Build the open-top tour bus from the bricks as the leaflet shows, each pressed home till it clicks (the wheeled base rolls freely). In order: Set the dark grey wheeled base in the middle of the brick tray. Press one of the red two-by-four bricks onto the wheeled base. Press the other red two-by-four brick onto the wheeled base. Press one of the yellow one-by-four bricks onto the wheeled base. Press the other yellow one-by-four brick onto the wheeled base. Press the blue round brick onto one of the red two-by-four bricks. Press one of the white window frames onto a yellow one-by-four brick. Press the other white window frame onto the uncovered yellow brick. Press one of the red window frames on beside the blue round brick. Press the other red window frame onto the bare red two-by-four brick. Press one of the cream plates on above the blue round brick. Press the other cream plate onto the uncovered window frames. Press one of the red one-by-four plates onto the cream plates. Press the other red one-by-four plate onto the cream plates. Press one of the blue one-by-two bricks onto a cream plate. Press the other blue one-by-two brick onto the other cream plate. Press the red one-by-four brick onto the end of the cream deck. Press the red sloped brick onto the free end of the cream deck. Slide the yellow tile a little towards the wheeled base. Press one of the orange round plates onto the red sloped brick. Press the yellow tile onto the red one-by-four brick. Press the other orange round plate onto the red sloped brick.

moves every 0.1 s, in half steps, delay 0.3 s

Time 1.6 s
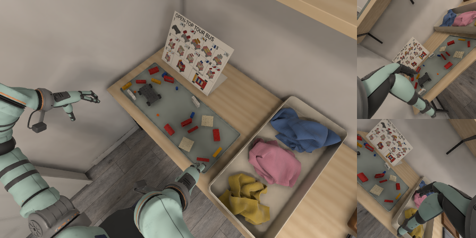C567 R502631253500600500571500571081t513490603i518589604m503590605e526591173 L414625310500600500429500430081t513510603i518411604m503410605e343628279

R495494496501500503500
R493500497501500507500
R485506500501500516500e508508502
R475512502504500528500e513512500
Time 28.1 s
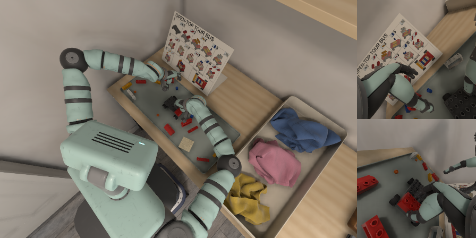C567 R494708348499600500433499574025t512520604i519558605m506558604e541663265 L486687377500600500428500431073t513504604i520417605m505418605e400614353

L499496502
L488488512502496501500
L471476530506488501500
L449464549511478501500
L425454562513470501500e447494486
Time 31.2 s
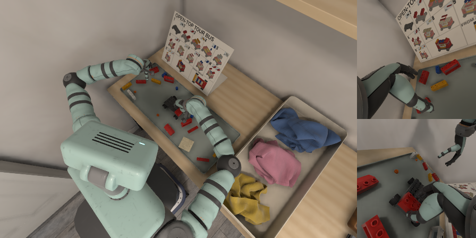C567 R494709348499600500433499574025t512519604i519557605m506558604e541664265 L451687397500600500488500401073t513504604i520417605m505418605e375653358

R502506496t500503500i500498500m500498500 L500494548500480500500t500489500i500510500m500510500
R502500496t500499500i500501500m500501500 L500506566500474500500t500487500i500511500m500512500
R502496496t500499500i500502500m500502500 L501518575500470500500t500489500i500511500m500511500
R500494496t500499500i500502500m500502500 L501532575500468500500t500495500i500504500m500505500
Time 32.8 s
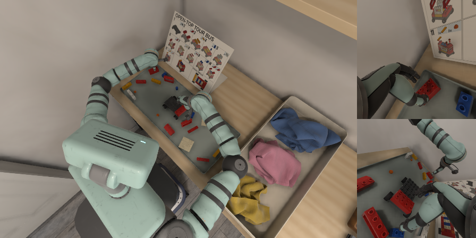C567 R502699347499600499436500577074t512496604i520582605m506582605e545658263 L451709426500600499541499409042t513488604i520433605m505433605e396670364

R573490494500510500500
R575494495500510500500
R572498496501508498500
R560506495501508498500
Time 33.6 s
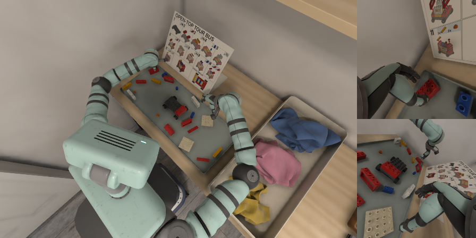C567 R531696346500600500446500584074t512496604i520582605m506582605e553657255 L451709426500600499541499409042t513488604i520433605m505433605e396670364

hold
hold
hold
L500494496
hold
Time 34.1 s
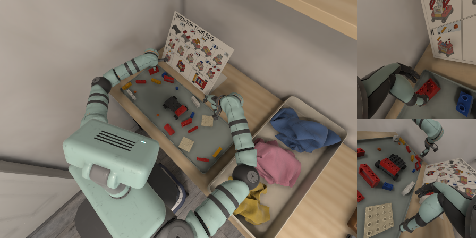C567 R534697346500600499448500585074t512496604i520582605m506582605e553657255 L451709426500600499541499409042t513488604i520433605m505433605e396670364

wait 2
L496512494
L494528493500498500500
L496528494
L500520496
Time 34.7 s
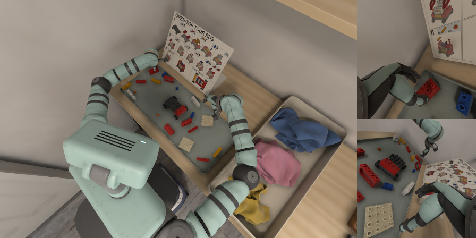C567 R534697346500600499448500585074t512496604i520582605m506582605e553657255 L451708425500600500541500409042t513488604i520433605m505433605e396669364

hold
R500496496 L499498497
L499496497
hold
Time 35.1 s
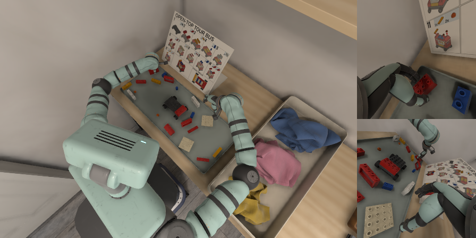C567 R534697346500600499448500585074t512496604i520582605m506582605e553657255 L450715425500600499541499409042t513488604i520433605m505433605e396672363

Lt500497500i500503500m500502500
Lt500495500i500505500m500505500
L499498497t500495500i500505500
Lt500496500i500505500m500505500
Lt500496500i500505500m500504500
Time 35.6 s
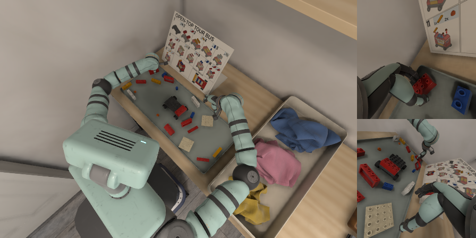C567 R534697346500600499448500585074t512496604i520582605m506582605e553657255 L450715425500600499541499409041t513487604i520434605m505434605e396672363

L502496496t500496500i500505500m500505500
Lt500501500i500501500m500505500
Lt501490498i499505499m500504499
Lt502479494i499510497m500508497
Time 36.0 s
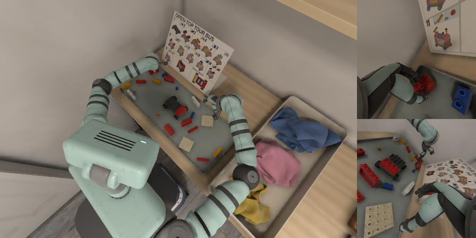C567 R534697346500600499448500585074t512496604i520582605m506582605e553657255 L450715425500600499541499409030t513482604i520440605m505440605e396672363

L499492497t503470489i498514496m500512495
L499484497502502501500
L501474494502510501500t503471490i498515496m499514495
L502468490500520500500
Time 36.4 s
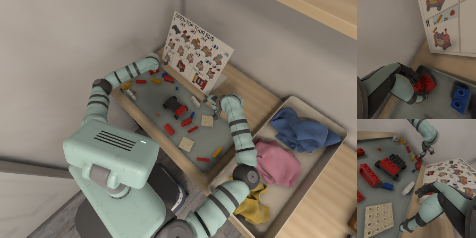C567 R534697346500600499448500585074t512496604i520582605m506582605e553657255 L450715425500600499541499409026t513481604i520442605m505442605e396672363

L505468485500530500500i499516495m499514494
L507470481500534500500
L508474477500536500500
L510478474500536500500
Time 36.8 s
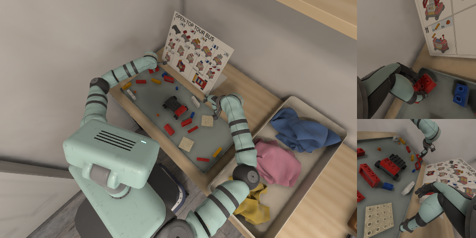C567 R534697346500600499448500585074t512496604i520582605m506582605e553657255 L451711424500600500531500405026t513480604i520442605m505442605e394670363

L510480474500536500500
L511480472500536500500
L511480472498536499500
L511484472498536499500
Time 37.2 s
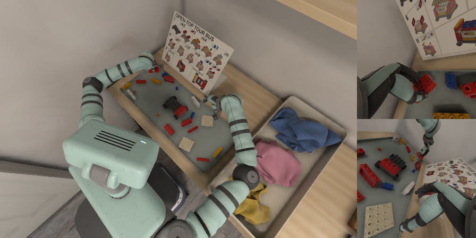C567 R534697346500600499448500585074t512496604i520582605m506582605e553657255 L453706419499600500504500400026t513480604i521442605m505442605e387667362

L513484471500536500500
L513486471500534500500
L512486470499534497500
L512486470499536497500
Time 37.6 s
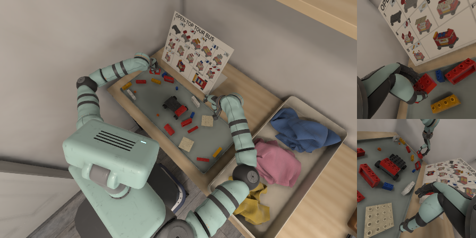C567 R534697346500600499448500585074t512496604i520582605m506582605e553657255 L456703413499600500476500403026t513480604i521442605m505442605e382664360

L512488470500536500500
L512490470500536500500
L512488470500536500500
L512488470500536500500
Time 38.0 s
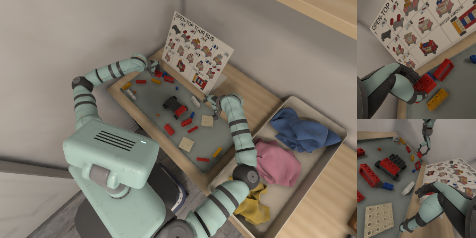C567 R534697346500600499448500585074t512496604i520582605m506582605e553657255 L458701407500600500451500413026t513480604i521442605m505442605e378662359

L513490471500536500500
L514492469500536500500
L512492468500536500500
L512492470500536500500
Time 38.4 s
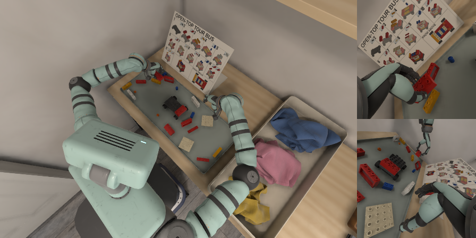C567 R534697346500600499448500585074t512496604i520582605m506582605e553657255 L461699401500600500429500430026t513480604i521442605m505442605e375661358

L512490470498536499500e508518502
L512490468498536499500
L512494468500536500500
L512494468500534500500
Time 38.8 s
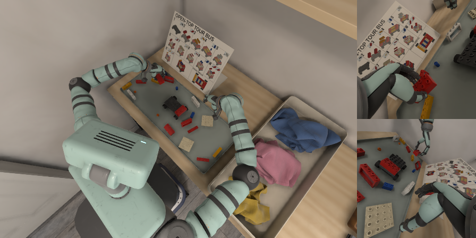C567 R534697346500600499448500585074t512496604i520582605m506582605e553657255 L464698395500600500412500452026t513480604i521442605m505442605e375662358

L514494469500534500500
L514494469500536500500
L512494468500536500500
L512494470500536500500
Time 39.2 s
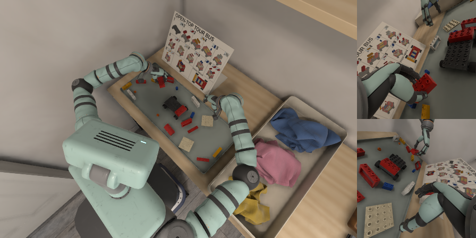C567 R534697346500600499448500585074t512496604i520582605m506582605e553657255 L467697389500600500403500474026t513480604i521442605m505442605e377664358

L512494470500536500500
L512496468500536500500
L512496468500536500500t502471489m500513495
L512498468499536502500
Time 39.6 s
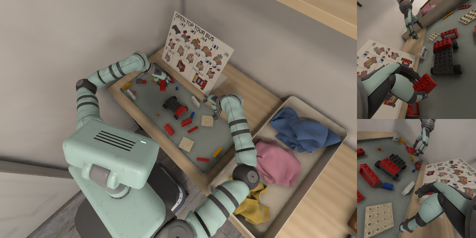C567 R534697346500600499448500585074t512496604i520582605m506582605e553657255 L470697382500600500400500505026t513480604i521442605m505442605e380667359

L514498469499534502500
L514498469498534499500
L512498470498536499500
L511498472500534500500
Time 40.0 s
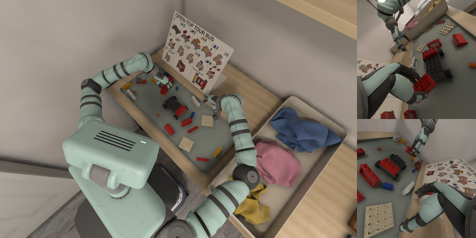C567 R534697346500600499448500585074t512496604i520582605m506582605e553657255 L473697376500600500405500532026t513480604i521442605m505442605e385669361

L507498481500520500500
L502498490500506500500
hold
hold
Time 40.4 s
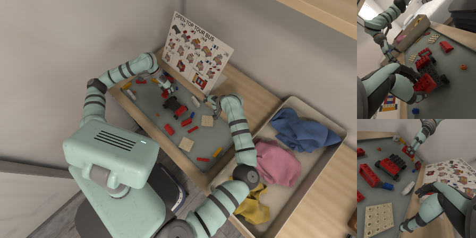C567 R534697346500600499448500585074t512496604i520582605m506582605e553657255 L475697371500600500415500553026t512480604i521442605m506442605e391670362

L506500487500516500500
L511504476500530500500
L513508473500530500500
L509512476500524500500
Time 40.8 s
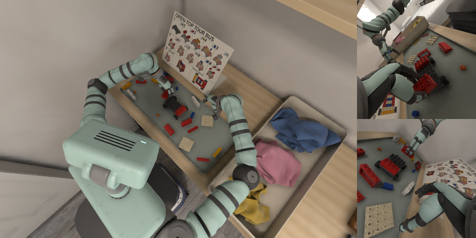C567 R534697346500600499448500585074t512496604i520582605m506582605e553657255 L476697370500600500418500557026t512480604i521442605m506442605e391671362

L504506486500514500500
L501500494
hold
hold
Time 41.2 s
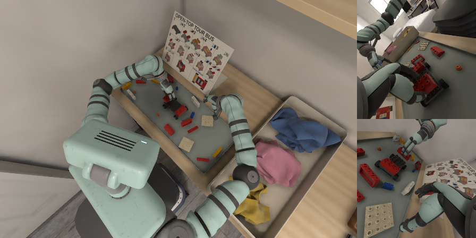C567 R534697346500600499448500585074t512496604i520582605m506582605e553657255 L478700365500600500431500573026t512480604i521442605m506442605e396673363

L499516497503498499500
L501534498503496499500e503532488
L501526498t504471489i497515495m499514494
L499512497500498500500
L499506497
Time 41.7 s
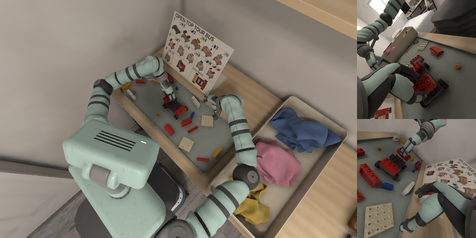C567 R534697346500600500448500585074t512496604i520582605m506582605e553657255 L478702365500600500432500573026t512480604i521442605m506442605e397674363

L501504498
L501502498
L499502497
hold
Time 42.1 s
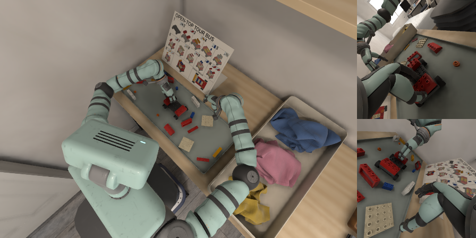C567 R534697346500600499448500585074t512496604i520582605m506582605e553657255 L478706365500600500430500572026t513480604i519442605m505442605e397678361

hold
L499496497
L499492497
L501494498500504500500
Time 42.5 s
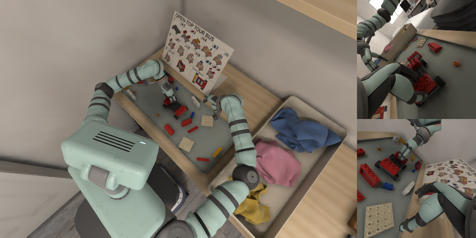C567 R534697346500600500448500585074t512496604i520582605m506582605e553657255 L478707365500600500430500572026t513480604i519442605m505442605e397678361

L501496498500508500500
L499500497500506500500
L500504496
hold
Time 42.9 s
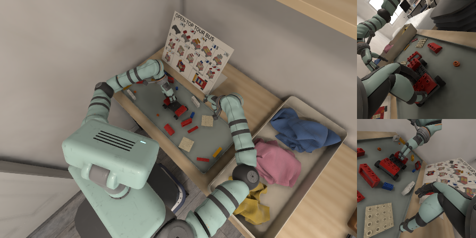C567 R534697346500600499448500585074t512496604i520582605m506582605e553657255 L478706365500600500431500573026t513480604i519442605m505442605e397677361

hold
hold
L498506499
L498512499
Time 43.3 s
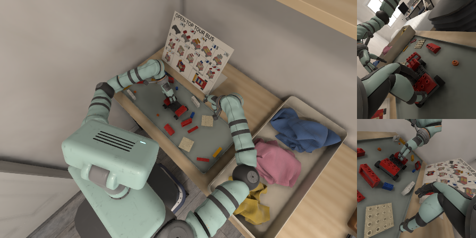C567 R534697346500600500448500585074t512496604i520582605m506582605e553657255 L479707365500600500433500574026t513480604i519442605m505442605e398678361

L499516497
L501520498
L500524500
L497526501
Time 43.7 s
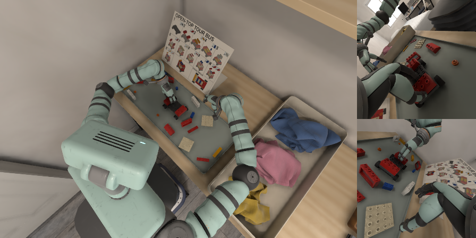C567 R534697346500600500448500585074t512496604i520582605m506582605e553657255 L478707365501600500433500574025t513480604i519442605m505442604e398678361

hold
hold
hold
L497514501t501484496i500507498m500506498
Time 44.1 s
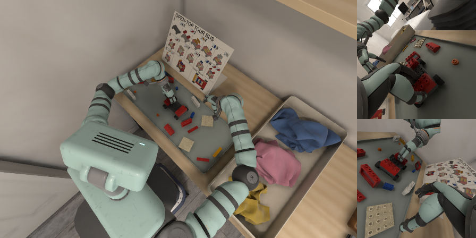C567 R534697345500600500448500585074t512496604i520582605m506582605e553657255 L479708364501600500433501574025t513481604i519443605m505443604e398679361

L497506501t500499500i500500501m500500501
L498502499t500501500i500499500m500499500
L498496499t500501500i500499500m500499500
L499492497t500501500i500498500m500498500
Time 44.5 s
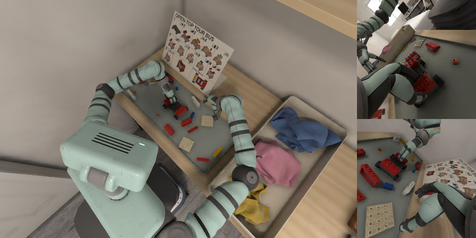C567 R534697345500600500448500585074t512496604i520582605m506582605e553657255 L479708364501600500433500574025t513481604i519443604m505443603e398679361

L500490496t500502500i500497500m500497500
Lt500504500i500495500m500494501
L499492497t500503500
L499488497t500501500m500497501
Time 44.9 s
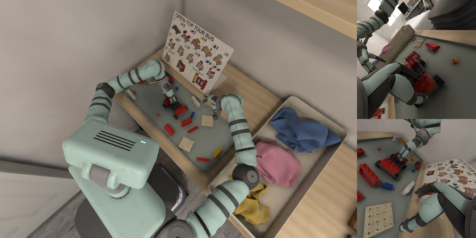C567 R534697346500600499448500585074t512496604i520582605m506582605e553657255 L479708365500600500433500574030t513484604i520441605m505441604e398678361

L499482497
L497472501500494500500
L496466505500488500500
L490474511500478500500
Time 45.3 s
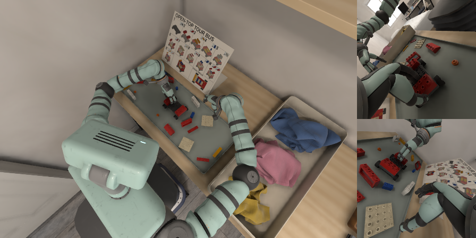C567 R534697346500600500448500585074t512496604i520582605m506582605e553657255 L478707365500600500433500574038t513487604i520436605m505436605e398677361

L487484518500468500500
L485490524500464500500
L484494526500464500500
L485494524502464501500
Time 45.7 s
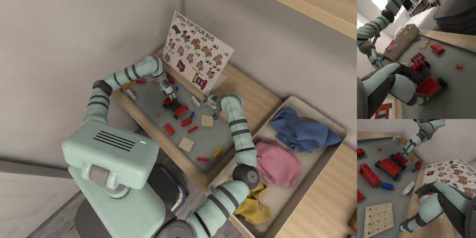C567 R534697346500600500448500585074t512496604i520582605m506582605e553657255 L478702366500600500428500570038t513487604i520436605m505435605e395674362

L483494523502462501500e475500493
L483496523500462500500
L485496524500464500500
L485496524500464500500
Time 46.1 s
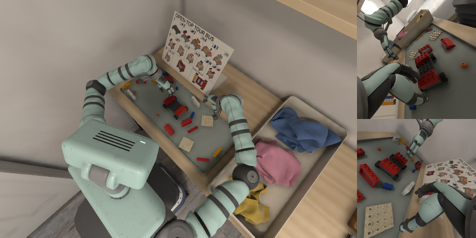C567 R534697346500600499448500585074t512496604i520582605m506582605e553657255 L474700372500600500411500545038t513487604i520436605m505435605e388671361

L483498523500464500500
L483498523501464498500
L485498524502464501500
L485498524502464501500
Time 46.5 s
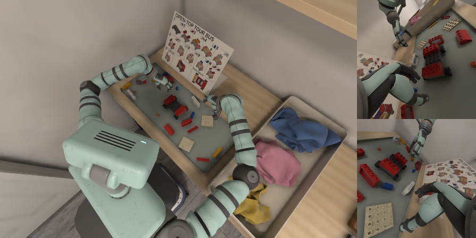C567 R534697346500600499448500585074t512496604i520582605m506582605e553657255 L471700378500600500402500518038t513487604i520436605m505435605e382670359

L485500524500464500500
L485500524500464500500
L483500523500464500500
L483500523502464501500e493498497
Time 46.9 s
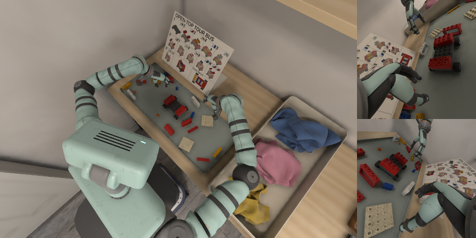C567 R534697346500600499448500585074t512496604i520582605m506582605e553657255 L467700384500600500401500490038t513487604i520436605m505435605e377667357

L485502524502464501500
L485502524500464500500
L483502523500464500500
L484504521502464501500
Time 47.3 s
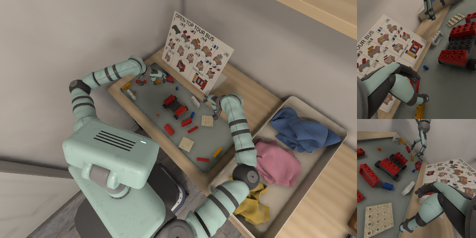C567 R534697346500600499448500585074t512496604i520582605m506582605e553657255 L464701390500600500407500463038t513487604i520436605m505435605e374665356

L485504522502464501500
L485504522501464498500
L485506522501464498500
L484510521502464501500
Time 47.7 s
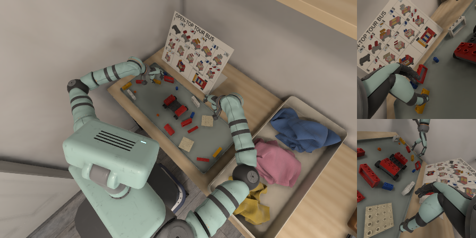C567 R534697346500600499448500585074t512496604i520582605m506582605e553657255 L460703396500600500421500439038t513487604i520436605m505435605e372663356

L486514520502464501500
L490514513500468500500
L495512506500474500500
L497508501500486500500
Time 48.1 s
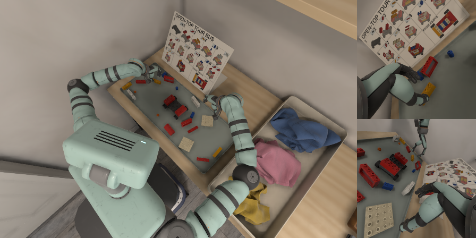C567 R534697346500600499448500585074t512496604i520582605m506582605e553657255 L458704401500600500438500421038t513487604i520436605m505435605e373663356

hold
hold
hold
L499504497t500494500i500504500m500505500
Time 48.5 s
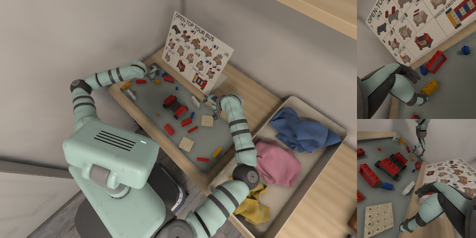C567 R534697346500600499448500585074t512496604i520582605m506582605e553657255 L456708404500600500457500410038t513487604i520436605m505435605e375665357

L499512497
L500516496m500505500
L498516495502498501500t500499500i500499500m501500500
L497518497t500492499i500503500m500503499
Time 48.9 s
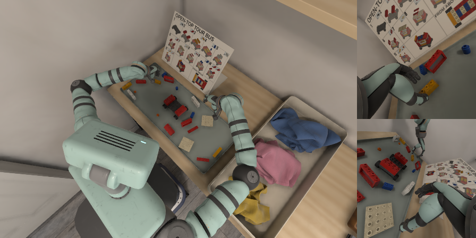C567 R534697346500600500448500585074t512496604i520582605m506582605e553657255 L456709404500600500457500410034t513484604i520438605m505438605e375665357

L499516497t500499500i500501500m500501500
L501508498t500494499i500502500m500503499
L501500498500500500500t501486496i500507499m500508498
Lt500502501i500501501m500500501
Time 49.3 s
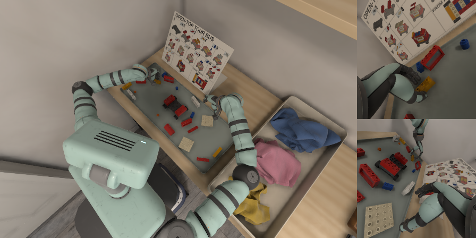C567 R534697346500600499448500585074t512496604i520582605m506582605e553657255 L455714404500600500458500409025t513478604i520440605m505441605e375668356

Lt499506501
Lt499510502m500496502
Lt500501501i500502500m500501500
Lt500495500i500507499m500506499
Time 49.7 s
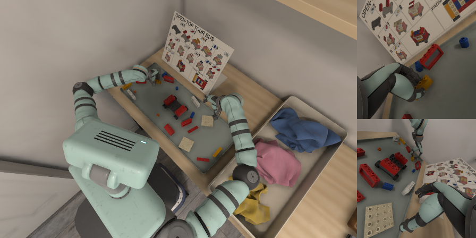C567 R534697346500600499448500585074t512496604i520582605m506582605e553657255 L456715404500600500458500409017t513474604i520443605m505444605e375669356

L499498497m500506500
Lt500494500i500506500m500505500
Lt500495500i500502500m500505500
Lt500501500i500499500m500506500
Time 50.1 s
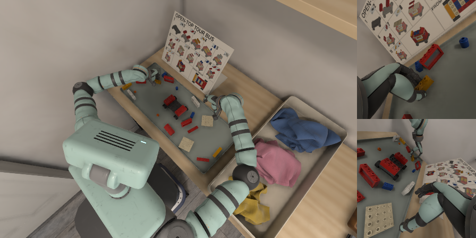C567 R534697346500600499448500585074t512496604i520582605m506582605e553657255 L456715404500600500458500409021t513478605i520445606m505444605e375669356

Lt500497499i500503499m500502499
Lt501489496i499506498m500504497
Lt502482494i499509497m499506496
L499492497t502481493i499509497m499507496
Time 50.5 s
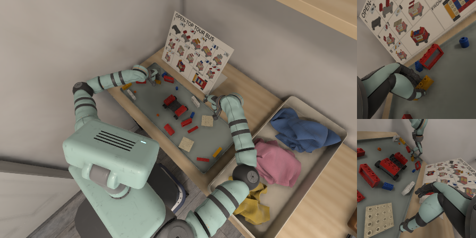C567 R534697346500600499448500585074t512496604i520582605m506582605e553657255 L456715404500600500458500409014t513475605i520447605m506450606e375669356

L499486497m499508497
L501474494500504500500
L505464489500508500500i498509497
L513454473500510500500t502483494m500508496
